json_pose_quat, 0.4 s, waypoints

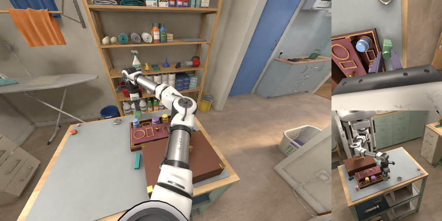R 862 12 129, 0 1 -100, 100 6 1, 23. Base. Camera 253 -22 568, 75 -20 -62, -26 -97 0
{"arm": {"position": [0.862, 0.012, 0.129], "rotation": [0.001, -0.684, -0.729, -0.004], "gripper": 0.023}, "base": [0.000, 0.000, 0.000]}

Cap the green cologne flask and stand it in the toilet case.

{"arm": {"position": [0.812, -0.017, 0.180], "rotation": [0.003, -0.615, -0.789, -0.004], "gripper": 0.012}}
